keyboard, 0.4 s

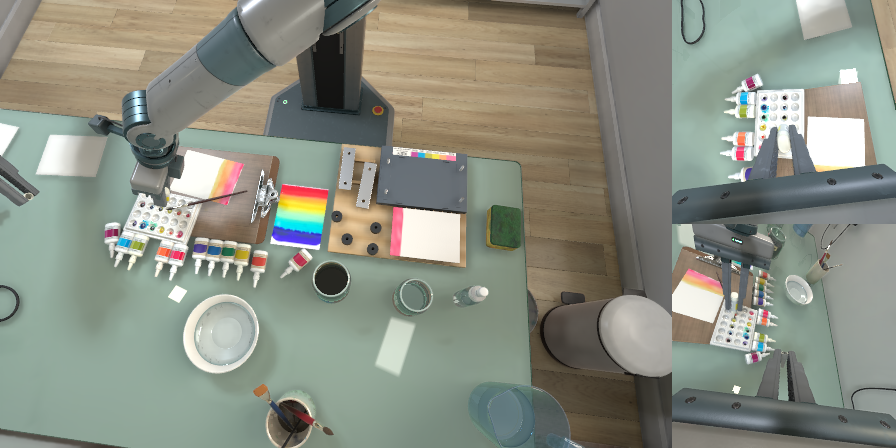R -556 557 243, 46 73 -50, -26 -42 -87, 12. L -384 691 297, -36 93 -9, 7 12 99, 19. Base. Camera 770, -1 95 32, 100 1 0

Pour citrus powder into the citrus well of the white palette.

R> d74 f22 s60 x3 L> d1 r66 s51 i1 e1 j13 x5
